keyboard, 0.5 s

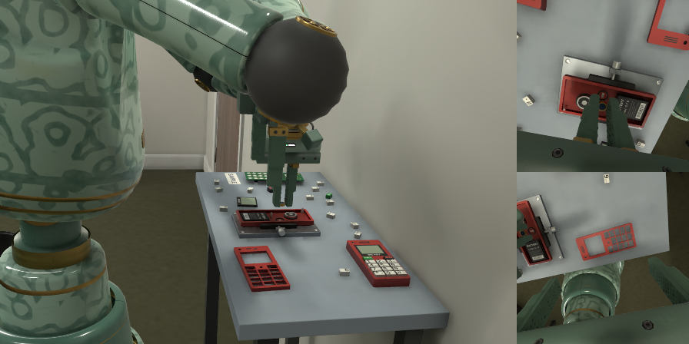R 26 248 797, 0 100 1, 19 0 -98, 110. L 65 359 948, 0 100 0, -98 0 -20, 11. Base. Camera 1196, 2 31 95, 100 -6 0

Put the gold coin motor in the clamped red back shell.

L> f25 x3
